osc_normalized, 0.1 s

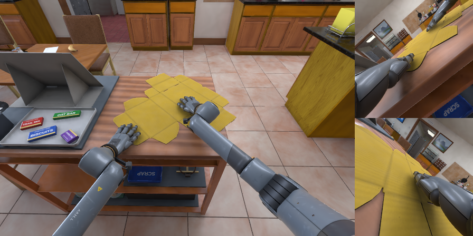R 732 -60 814, 27 8 -96, 92 28 28, 28, tips 58 103 74, 33 142 97, 6 153 101, -22 144 98. L 528 209 812, 28 -4 -96, -95 9 -28, 28, tips 58 -103 74, 33 -143 97, 6 -153 101, -22 -144 96. Base. Head 0 45. Camera 129 0 1398, 71 0 -71, 0 -100 0

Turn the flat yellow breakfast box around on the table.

[-0.058, -0.021, -0.001, 0.004, 0.001, 0.012, 0.48, 0.000, 0.000, 0.000, 0.000, 0.000, 0.000, 0.000, 0.000, 0.000, 0.000, 0.000, 0.000, 0.082, 0.068, 0.001, 0.001, 0.002, -0.017, 0.46, 0.000, 0.000, 0.000, 0.000, 0.000, 0.000, 0.000, 0.000, 0.000, 0.000, 0.000, 0.000, 0.000, 0.000, 0.000, 0.000, 0.000]
